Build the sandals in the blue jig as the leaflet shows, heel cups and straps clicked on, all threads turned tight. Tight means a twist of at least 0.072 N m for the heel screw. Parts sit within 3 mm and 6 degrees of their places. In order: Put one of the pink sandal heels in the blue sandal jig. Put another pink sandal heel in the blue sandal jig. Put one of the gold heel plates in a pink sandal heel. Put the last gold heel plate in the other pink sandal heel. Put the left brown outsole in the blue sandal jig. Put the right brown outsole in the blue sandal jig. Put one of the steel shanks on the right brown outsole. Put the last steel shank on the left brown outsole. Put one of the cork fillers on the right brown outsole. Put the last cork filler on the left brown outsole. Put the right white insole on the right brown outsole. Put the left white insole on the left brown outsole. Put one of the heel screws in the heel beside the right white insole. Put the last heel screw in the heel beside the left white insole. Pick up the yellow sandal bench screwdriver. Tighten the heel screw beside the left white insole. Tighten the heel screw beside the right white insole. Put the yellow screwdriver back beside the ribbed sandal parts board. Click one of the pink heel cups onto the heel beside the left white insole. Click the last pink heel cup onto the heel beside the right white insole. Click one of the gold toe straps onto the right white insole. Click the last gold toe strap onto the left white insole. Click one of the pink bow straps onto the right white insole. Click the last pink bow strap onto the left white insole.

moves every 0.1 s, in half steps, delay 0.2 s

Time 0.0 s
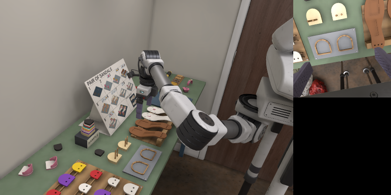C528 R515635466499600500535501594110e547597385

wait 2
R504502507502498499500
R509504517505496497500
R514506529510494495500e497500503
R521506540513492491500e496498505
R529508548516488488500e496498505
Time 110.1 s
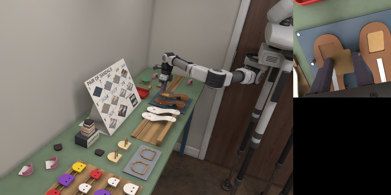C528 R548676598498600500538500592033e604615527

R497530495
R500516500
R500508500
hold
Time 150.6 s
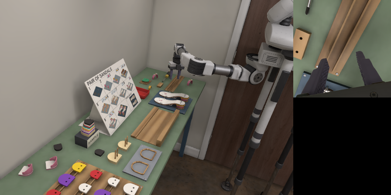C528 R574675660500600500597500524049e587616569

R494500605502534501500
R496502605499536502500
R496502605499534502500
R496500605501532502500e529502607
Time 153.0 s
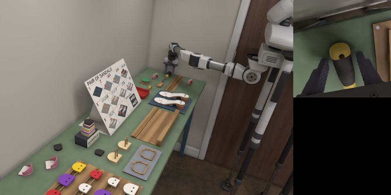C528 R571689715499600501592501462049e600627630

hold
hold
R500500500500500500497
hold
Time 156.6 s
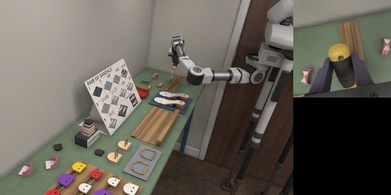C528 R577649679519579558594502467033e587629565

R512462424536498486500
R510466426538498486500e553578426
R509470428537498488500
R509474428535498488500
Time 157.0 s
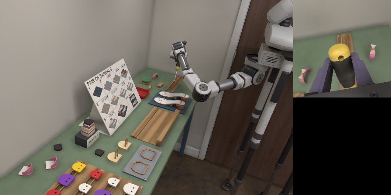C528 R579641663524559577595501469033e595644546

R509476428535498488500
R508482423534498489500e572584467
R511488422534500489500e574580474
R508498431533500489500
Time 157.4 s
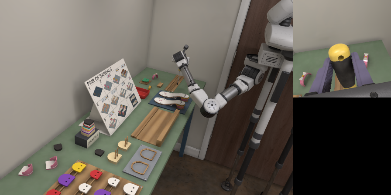C528 R581635647526534590596501472033e609662534

R507510450528500490500
R504534472516500494500
R503552489507500498500
R501548498
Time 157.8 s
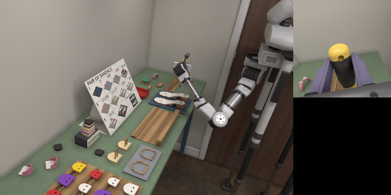C528 R583636634527512596596501473033e624679532

R500532500e514512502
R500516500
R500508500
hold
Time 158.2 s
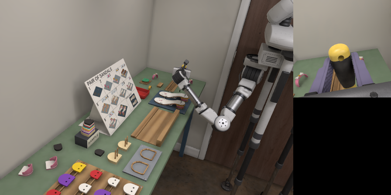C528 R583645633527510596596501473033e630686534

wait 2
R501500498
R497500495
R497500491
R495502490
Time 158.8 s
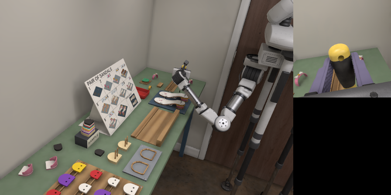C528 R583645633527511596596501473033e631686534

R495502490
R497504491499502502500
R498506493
R499508496500500500500
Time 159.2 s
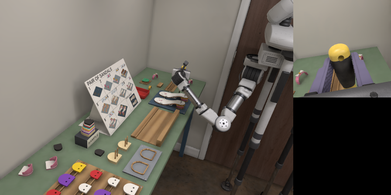C528 R582646631527511596596501473033e631686533

R501510498
R500512500
R499512502
R500510500
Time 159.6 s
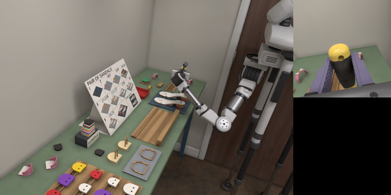C528 R582647630527511596596501472033e632687534

R500510500
R500500500
hold
hold
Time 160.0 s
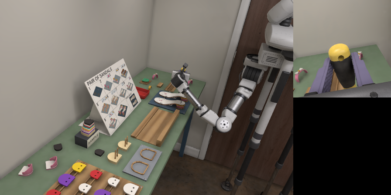C528 R582649630527510596596502472033e633688534

hold
hold
hold
R498502499491500503500
R498504499479500506500
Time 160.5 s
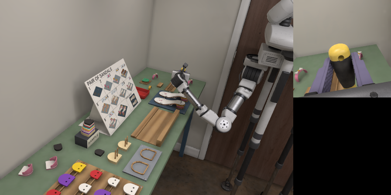C528 R582649630527511596596501472033e633688534

R499506498470500510500
R499506496466500511500
R499508496461500511500e462434466
R499508496461500511500e460426467
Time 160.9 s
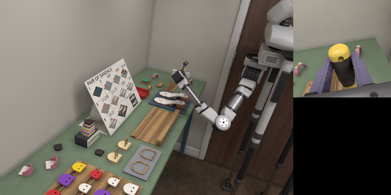C528 R581649630527524593596502472033e629682531

R497508495461500511497e460424473
R497508495461500511497e460424482
R497508497461498511500
R497508495461498513500
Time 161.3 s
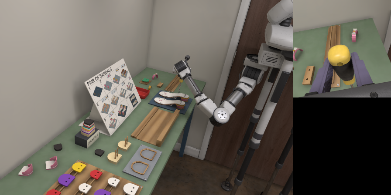C528 R582650629524550583596502472032e620668524

R495508494461500513500
R495506494461500513500
R495506494461500513500e464418508
R497506495461500513500
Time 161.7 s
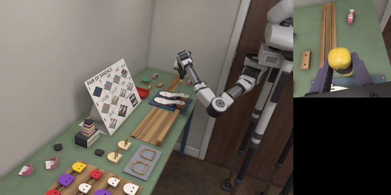C528 R581651628519573566596501472032e612652523

R498504493461500513497
R498504493461500513500
R498504493461500513500e473422527
R495504494461500511500
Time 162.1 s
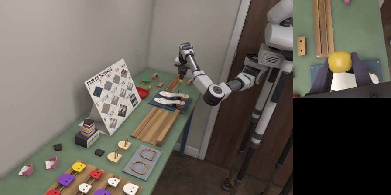C528 R581651627511590543596501472032e605636526

R497504495461500511500
R498502493463500512500
R497504495470500510500e486444533
R499504498479500506500e496446522
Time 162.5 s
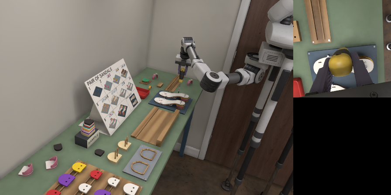C528 R580651626504599516596501472032e599620533

R499504498488500505500
hold
hold
hold
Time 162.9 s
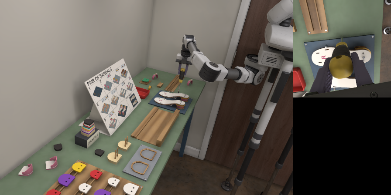C528 R580652626499600500596501472032e597610539

R498504499500498500490
R498502499500498500490
R500494500500500500490e503488497
R500480500e507468498
R501452498e513446500
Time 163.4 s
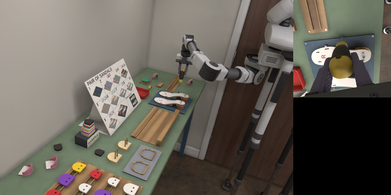C528 R580652625499600500596501473032e597610539

R499432496500496500500e513448500
R500438485502474501500e517458491
R498454472502448501500e523466480
R498472464500426500500e530466469
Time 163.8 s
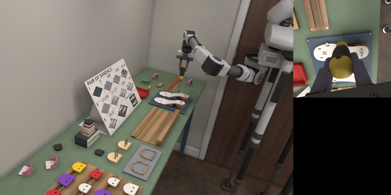C528 R580643625498600500596502473031e599601539

R497486460500416500500e533468466
R498496458500412500500e530486463
R499496456500412500500e529490465
R497496455502412501500e536482463
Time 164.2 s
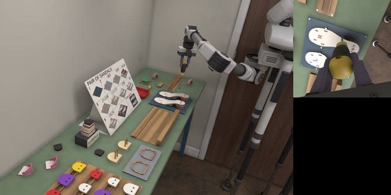C528 R580636618498600500598502521031e605594533

R497496453502412501500e542472465
R499498454500412500500e543472467
R499498456500412500500e536486471
R499496456500412500500e530500469
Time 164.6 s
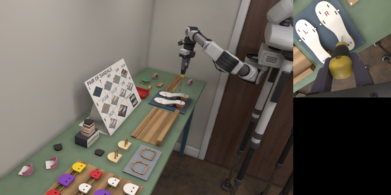C528 R580636609498600500565501576031e612590525

R499496456501412498500e524512470
R497496453501412498500
R497498455500412500500e529502473
R499496456499412502500e529504473
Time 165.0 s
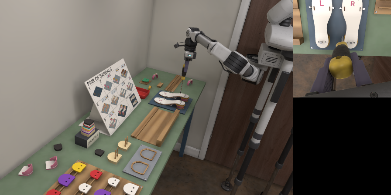C528 R579635599499600500506500600031e619589519

R499498454500412500500e537494474
R498498449500412500500e541490475
R497498449500414500500e533508472
R497500460500422500500
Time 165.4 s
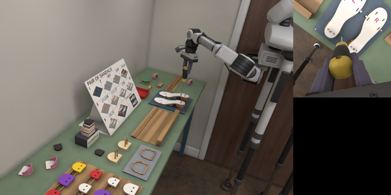C528 R579635589499600500444499583031e626589513

R497504474500434500500
R500512487499460502500
R501518496
R501514498
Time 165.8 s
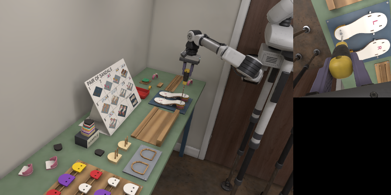C528 R578635581499600500408499539031e632588509

R500506500
R500502500
hold
hold
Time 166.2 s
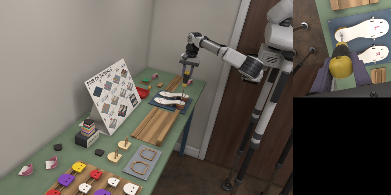C528 R578638580498600500406498534031e633589509

hold
R502498501501500498500
R502500501502498499500
R502500501
hold
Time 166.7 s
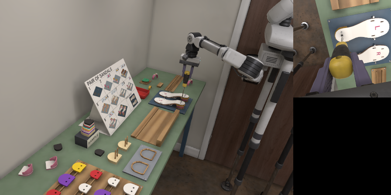C528 R579638580499600500406499534031e633589509

hold
hold
R500508500498514499500
R498516499498532499500
R498514499500564500500e485532495
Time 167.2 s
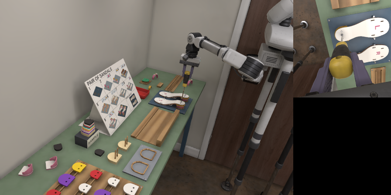C528 R579638580499600501406498533031e633590508

R500514500501594498500e484544491
R501514498501610498500e481552492
R501512498501614498500e485544494
R501512498501616498500e495520496
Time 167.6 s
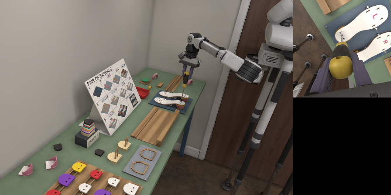C528 R579638580498600500428499570031e631595508

R500506500501616498500e496510499
R501506498501614498500e500502500
R499506498501614498500e500502500
R499506498499614498500e500498500
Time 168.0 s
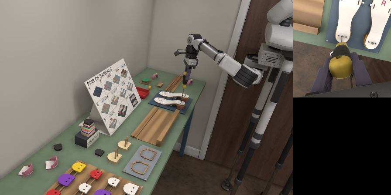C528 R578639579498600500503500600031e629600507

R498506499498614499500e498500501
R498506499498614499500e499496502
R498504499498614499500e495502503
R498504499498614499500e500496500
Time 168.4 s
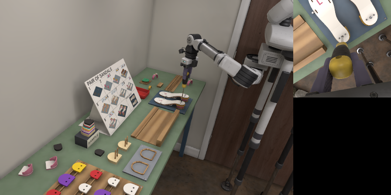C528 R578640579498600501576500565031e629600507

R498504501500614500500e493508502
R498504501500614500500e497498503
R498504501500614500500e495502503
R498504501499614502500e502494501
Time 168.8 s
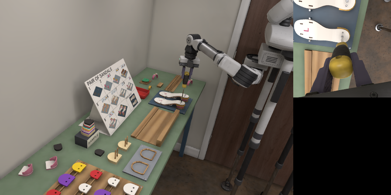C528 R578640579499600501599501488031e629601507

R498504501499610502500e498502501
R498504501499584502500e496510499
R498504501499556502500e500500500
R498504501501540502500e508484500
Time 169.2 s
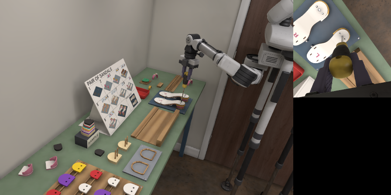C528 R578640580500600501558501419031e628600507

R498504501501536502500
R498504501501538502500e501506498
R498504501501544502500
R498504501501568502500e501504498
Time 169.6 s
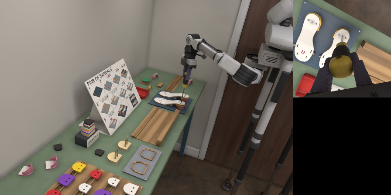C528 R578640580500600500527500404031e628599508

R499502504501586502500e502498499
R499496502501558502500
R498490501502506501500
R496490499502446501500e512472502
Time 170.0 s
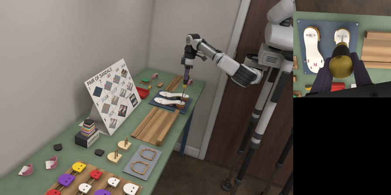C528 R578640580500600500480500402031e628600508

R499494498500404500500e516462503
R501498496500386500500
R499500498500384500500
R499500498500382500500e510480503
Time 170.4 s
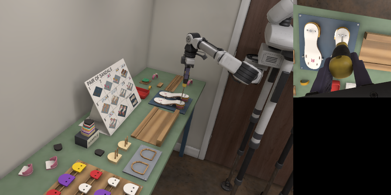C528 R577638580499600501509501400031e630595508

R501498498500382500500
R503498497498382499500e504494501
R503500497498382499500
R501500498500382500500e501504498
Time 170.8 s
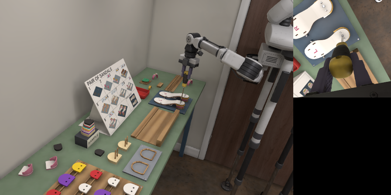C528 R577638580499600501581501441031e632590508

R502498499500382500500e501502498
R502500501501382498500e501502498
R502500501501382498500e500502500
R502500501500382500500e502500499
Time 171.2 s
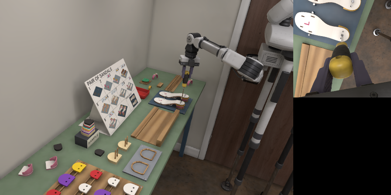C528 R578638579499600500597501524031e633590508

R504500501500382500500e501502498
R504498501500382500500e502496501
R501500502500382500500e500500500
R501500502500380500500e497500503
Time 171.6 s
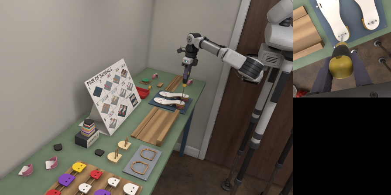C528 R578638579499600501545500589031e633590508

R501500502501382498500e499498502
R501498502501382498500e499498502
R499500502500382500500e494508500
R499500504500382500500e494508500
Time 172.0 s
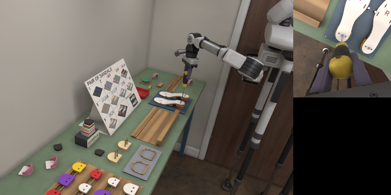C528 R579638580499600501461499592031e633590508

R499500504500390500500e496504501
R499500502500428500500
hold
hold
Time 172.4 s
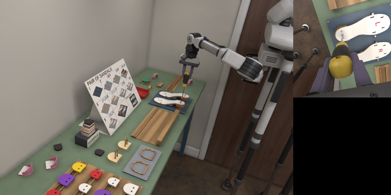C528 R579638580499600501405499532031e632591508

R500498500500500500500
hold
R497500497
R495500494500498500500
R497500495
